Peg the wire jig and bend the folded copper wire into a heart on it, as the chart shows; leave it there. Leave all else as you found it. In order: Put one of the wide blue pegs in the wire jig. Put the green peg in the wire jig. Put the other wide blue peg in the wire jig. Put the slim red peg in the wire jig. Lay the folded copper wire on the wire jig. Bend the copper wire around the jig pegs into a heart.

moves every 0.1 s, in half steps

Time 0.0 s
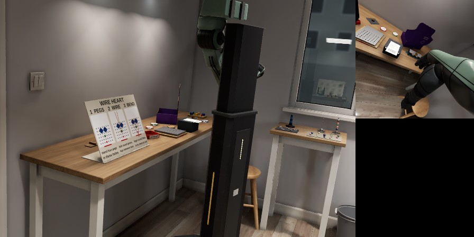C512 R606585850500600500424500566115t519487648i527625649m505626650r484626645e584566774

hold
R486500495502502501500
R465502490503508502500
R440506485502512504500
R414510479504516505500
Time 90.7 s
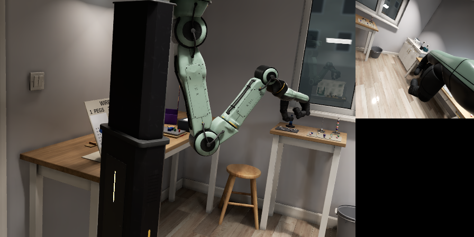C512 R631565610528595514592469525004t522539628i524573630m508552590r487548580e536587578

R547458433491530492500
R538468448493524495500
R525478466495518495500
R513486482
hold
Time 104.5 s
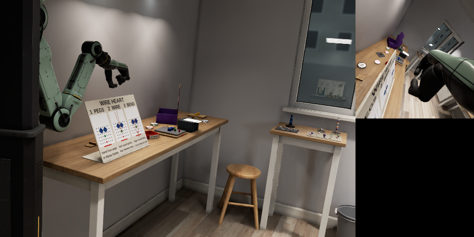C512 R433557686520594528555466576004t522539628i524573630m508552590r487548580e385584601

R459502518499490504500
R436502529497484507500
R423502533495480507500
R417504534495478507500
R415510537498478509500
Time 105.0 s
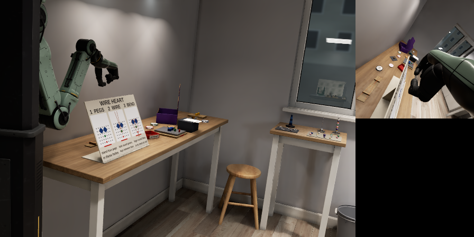C512 R415558694511596527544471585004t522539628i524573630m508552590r487548580e382583605

R417520536498480509500
R419526536497482507500
R423538535497486505500
R429548534495490507500
R439560530495500507500
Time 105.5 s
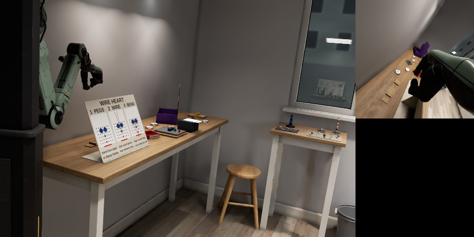C512 R393567704501597524532477592004t522539628i524573630m508552590r487548580e375584606

R450570528496508509500
R464578523494518511500
R478578521492526512500
R487568517492530512500
R494560513492530512500
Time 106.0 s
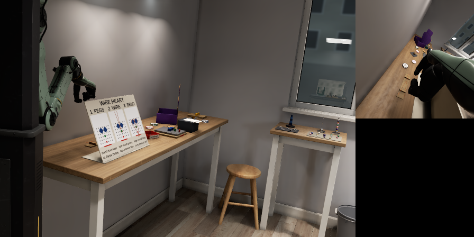C512 R384587710495598518551487585004t522539628i524573630m508552590r487548580e370586602

R500552510492532512500
R502548508492532512500
R505544507494532511500
R505540507494532513500
R505538507494534513500
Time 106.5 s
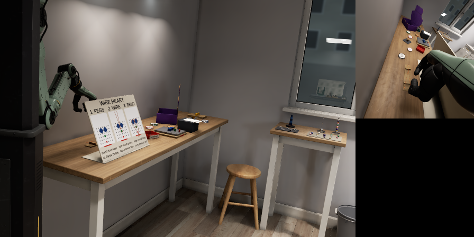C512 R384601712488598513575500566004t522539628i524573630m508552590r487548580e369585605

R507536505496534511500
R507534505498532511500
R507532505498532513500
R507532505498534513500
R507532505498534511500
